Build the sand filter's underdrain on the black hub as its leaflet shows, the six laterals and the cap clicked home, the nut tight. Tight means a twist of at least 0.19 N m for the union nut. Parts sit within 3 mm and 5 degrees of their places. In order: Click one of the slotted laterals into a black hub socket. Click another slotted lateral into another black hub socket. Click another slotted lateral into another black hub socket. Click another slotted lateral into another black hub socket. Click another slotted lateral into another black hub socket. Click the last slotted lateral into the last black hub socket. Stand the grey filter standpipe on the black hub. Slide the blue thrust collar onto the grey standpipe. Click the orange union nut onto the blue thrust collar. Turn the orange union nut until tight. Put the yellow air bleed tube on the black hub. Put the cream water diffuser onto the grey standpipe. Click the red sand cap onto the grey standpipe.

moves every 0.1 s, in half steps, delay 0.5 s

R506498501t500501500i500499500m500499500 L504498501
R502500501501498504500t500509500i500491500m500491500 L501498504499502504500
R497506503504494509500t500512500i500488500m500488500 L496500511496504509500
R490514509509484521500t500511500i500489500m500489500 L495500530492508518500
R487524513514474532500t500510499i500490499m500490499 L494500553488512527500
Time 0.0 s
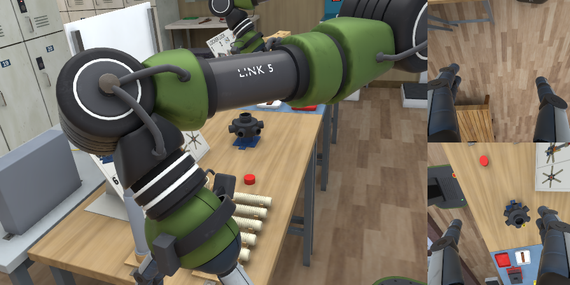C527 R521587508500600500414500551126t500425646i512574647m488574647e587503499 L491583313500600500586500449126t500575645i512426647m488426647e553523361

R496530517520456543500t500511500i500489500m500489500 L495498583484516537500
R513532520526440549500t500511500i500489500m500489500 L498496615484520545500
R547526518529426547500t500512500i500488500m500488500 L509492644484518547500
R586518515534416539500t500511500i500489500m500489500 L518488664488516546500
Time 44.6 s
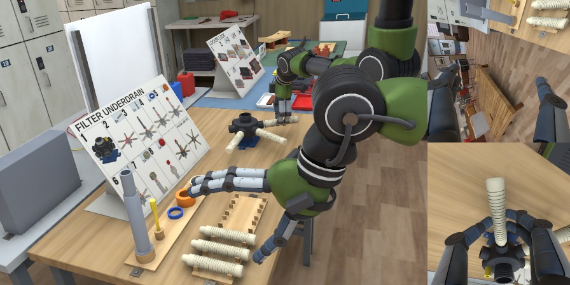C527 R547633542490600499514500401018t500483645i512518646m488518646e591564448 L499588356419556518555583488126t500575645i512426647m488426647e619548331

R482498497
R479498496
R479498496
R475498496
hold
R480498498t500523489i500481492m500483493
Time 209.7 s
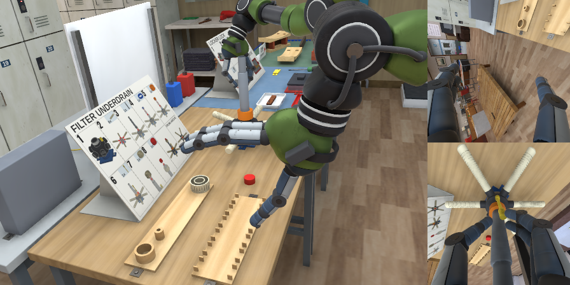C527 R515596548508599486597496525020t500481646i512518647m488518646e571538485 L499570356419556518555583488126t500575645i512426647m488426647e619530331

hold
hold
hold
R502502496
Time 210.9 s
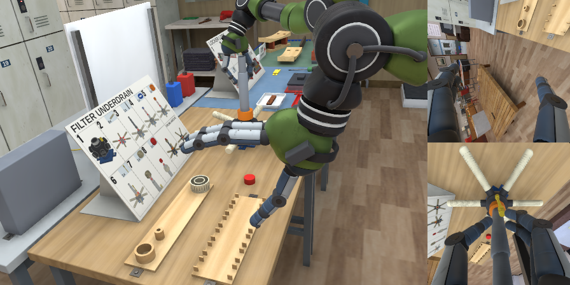C527 R515594548508599486597496525020t500481646i512518647m488518646e571538485 L499570356419556518555583488126t500575645i512426647m488426647e619530331

R502516499
hold
hold
hold
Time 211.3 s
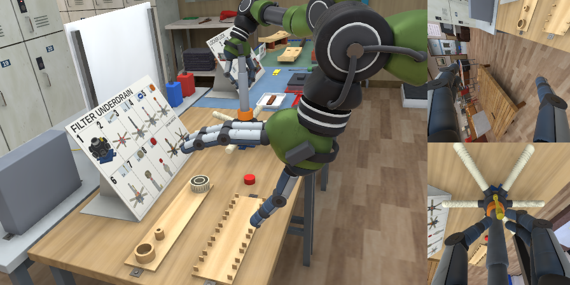C527 R517599547508599486597496525020t500481646i512518647m488518646e572538484 L499570356419556518555583488126t500575645i512426647m488426647e619530331

R501498497
hold
hold
Rt500505500i500495500m500496500
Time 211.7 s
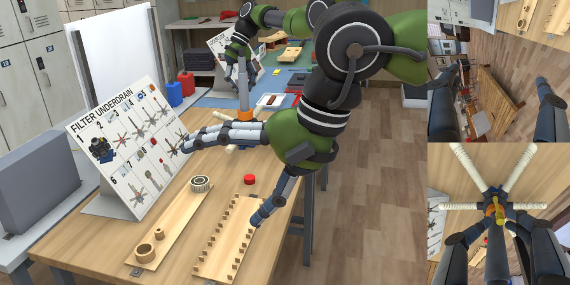C527 R517602547508599486597496525020t500481646i512518647m488518646e572538484 L499570356419556518555583488126t500575645i512426647m488426647e619530331

R501498497
Ri500495500m500496500
Rt500502499i500498499m500499500
Rt500503499i500497499m500498500
Rt500501500i500498500m500499500
R501498497t500503499i500498499m500498499
R498498497
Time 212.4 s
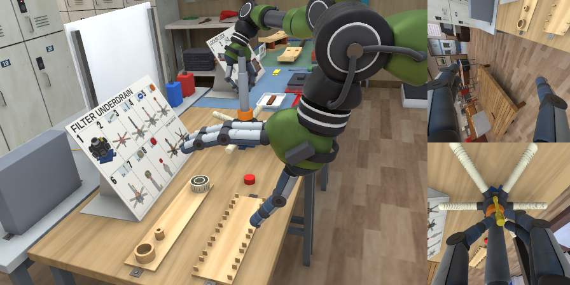C527 R517602547508599486597496525014t500484646i512515647m488516646e572538484 L499570356419556518555583488126t500575645i512426647m488426647e619530331

R496498498i500498499
R496498498m500499500
R495498499t500501500i500499500
R495498496
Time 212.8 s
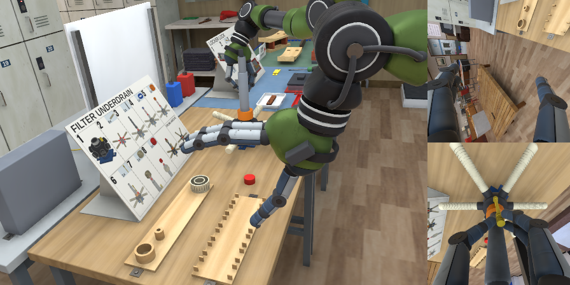C527 R517602547508599486597496525009t500487645i512512646m488513646e572538484 L499570356419556518555583488126t500575645i512426647m488426647e619530331

R495498496
hold
hold
hold
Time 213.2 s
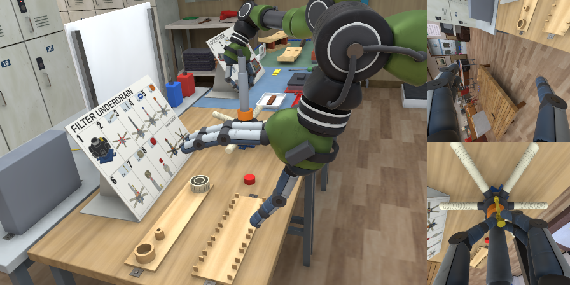C527 R516602547508599486597496525006t500488644i512511646m488513646e571538484 L499570356419556518555583488126t500575645i512426647m488426647e619530331

hold
hold
hold
hold
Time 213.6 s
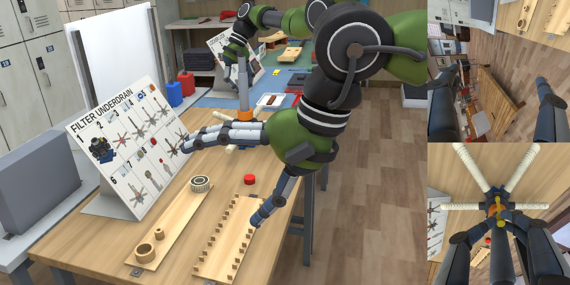C527 R515602547508599486597496525006t500488645i512511646m488512646e571538484 L499570356419556518555583488126t500575645i512426647m488426647e619530331

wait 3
Rt500499500i500499500
Rt500498500i500502500m500502500
Rt500497500i500503500m500503500
Rt500496500i500505500m500505500
Rt500496500m500503500
Rt500496501i500504501m500503501
hold
R500494500
R500486500t500499500
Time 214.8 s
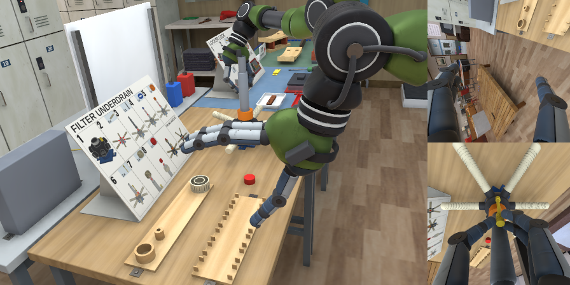C527 R515602547508599486597496525010t500486645i512513646m488514646e571538484 L499570356419556518555583488126t500575645i512426647m488426647e619530331

R498474501
R498458504
R498454504
R498458504
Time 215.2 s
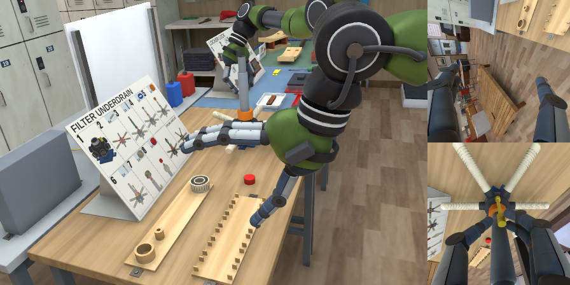C527 R515602547508599486597496525018t500482645i512517647m488517647e571538484 L499570356419556518555583488126t500575645i512426647m488426647e619530331

R499470503
R500482500
hold
hold
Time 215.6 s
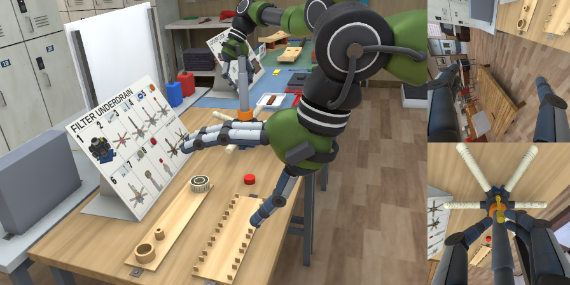C527 R515598547508599487597496525019t500481645i512517647m488517647e571538484 L499570356419556518555583488126t500575645i512426647m488426647e619530331

hold
hold
hold
hold
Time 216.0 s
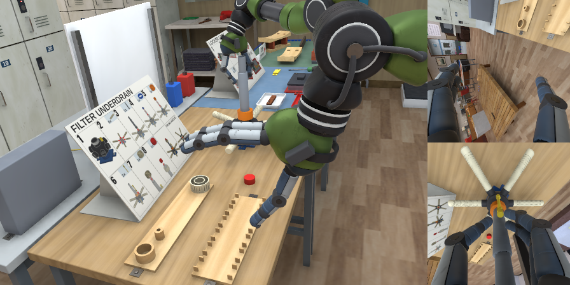C527 R514594548508599486597496525019t500481645i512517647m488517647e570537485 L499570356419556518555583488126t500575645i512426647m488426647e619530331

R486500499493498495500t500492500i500509500m500508500
R467502498483496491500t500483500i500517500m500517500
R441508490473492485500t500480500i500521500m500521500
R422516480466490480500t500485500
R408524456466488480500
R402534425470488485500
R412544389478488490500
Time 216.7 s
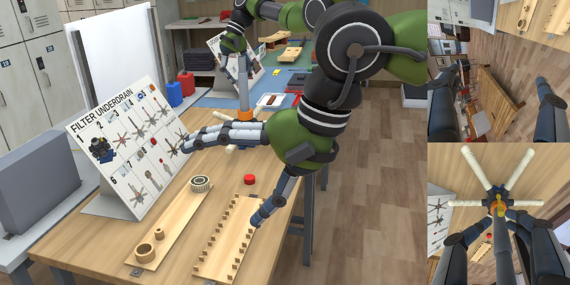C527 R513594548509598485597495525026t500477645i512521647m488521647e570537486 L499570356419556518555583488126t500575645i512426647m488426647e619530331

R430550361484492493500
R450556344488494495500
R466560335492498498500
R475564335497500502500
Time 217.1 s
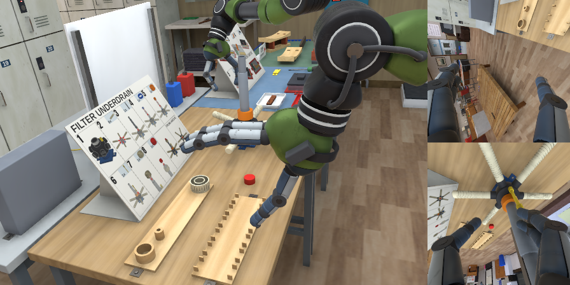C527 R501597544520593468594491532062t500460646i512539647m488539647e558526497 L499570356419556518555583487126t500575645i512426647m488426647e619530331

R478566333501502506500
R479570335505504509500
R477572334507506512500
R473574340508510514500
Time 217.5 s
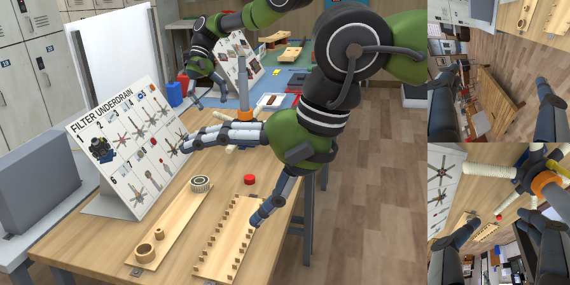C527 R489605523526588461592489538063t500460646i512539647m488539647e548523495 L499570356419556518555583488126t500575645i512426647m488426647e619530331

R469574349512516516500
R470566374512518516500
R476552405509518516500
R485532442507514512500
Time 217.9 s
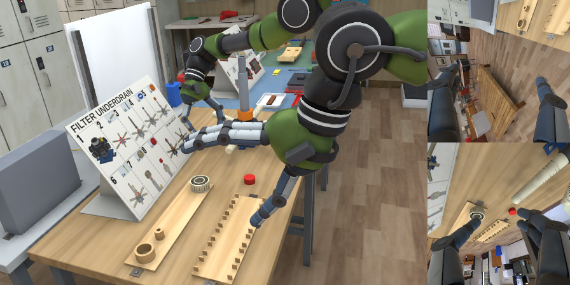C527 R485616496524589461593491537063t500460646i512539647m488539647e553534478 L499570356419556518555583488126t500575645i512426647m488426647e619530330

R492518470
hold
hold
hold
